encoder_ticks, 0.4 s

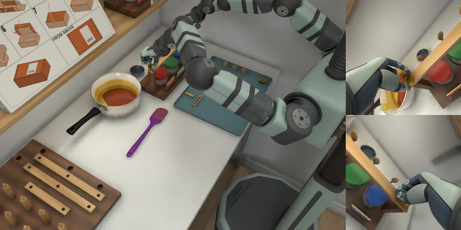R joints 127 -17 -1 60 -7 -28 12, 683 -37 147, 1 -1 -100, 98 18 1, 0, tips 13 37 104, 20 41 105, 6 40 104, -8 36 47. L joints 117 28 68 75 68 7 -32, 638 208 149, 0 1 -100, -98 -19 0, 7, tips 2 -25 105, 23 -51 106, 6 -37 59, -8 -35 52. Torso joints 696. Base. Camera -48 888 971, 42 -50 -76, -74 -67 3
3498,1849,2041,2734,1965,1730,2187,0,13,37,104,20,41,105,6,40,104,-8,36,47,3377,2362,2825,2904,2821,2124,1681,7,2,-25,105,23,-51,106,6,-37,59,-8,-35,52,696,0,0,2048

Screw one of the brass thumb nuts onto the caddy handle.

3491,1849,2040,2734,1965,1728,2186,0,14,49,99,18,35,103,5,36,102,-8,36,47,3376,2361,2824,2901,2820,2123,1678,9,-3,-23,105,27,-54,106,6,-37,59,-8,-35,53,696,0,0,2048
